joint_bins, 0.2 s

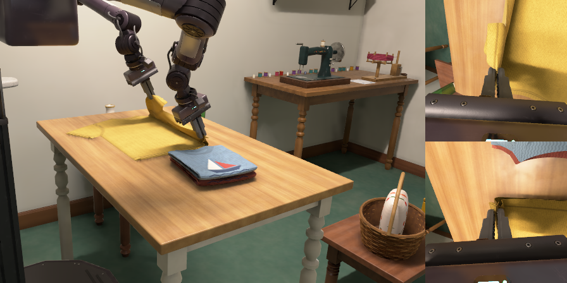R joints 72 45 -106 105 -46 -41 48, 489 -159 824, 43 0 -90, -90 0 -43, 5. L joints 84 45 -110 115 -58 -38 63, 472 152 889, 44 0 -90, -90 0 -44, 3. Torso joints 780. Base. Camera -223 -1171 1211, 57 76 -32, 81 -59 5

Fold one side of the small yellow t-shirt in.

125 132 121 137 147 111 120 15 122 134 121 143 139 103 128 0 128 128 128 128
